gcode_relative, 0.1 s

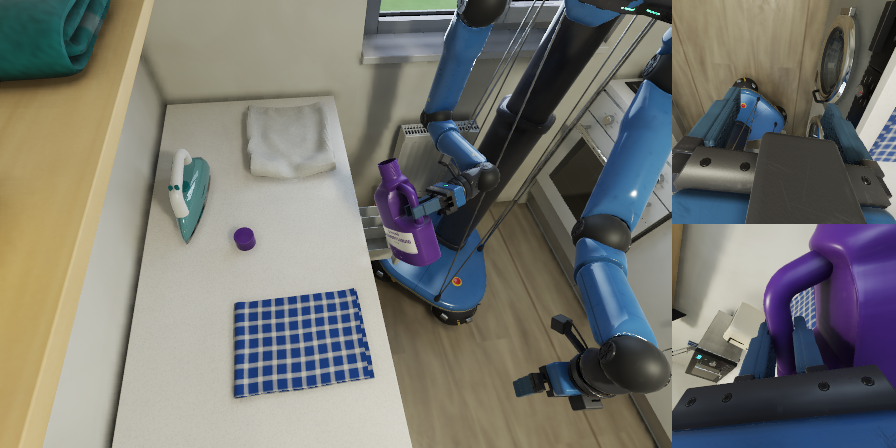R 476 -95 186, 89 -44 -10, -39 -63 -67, 24. L 679 317 185, 0 0 -100, 61 -79 0, 94. Camera 1021 21 907, -46 -29 -84, -59 80 5

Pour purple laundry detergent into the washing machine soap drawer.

T1 G91 G1 X2.4 Y15.9 Z-18.0 A2.0 B-0.9 C1.2 S1.4
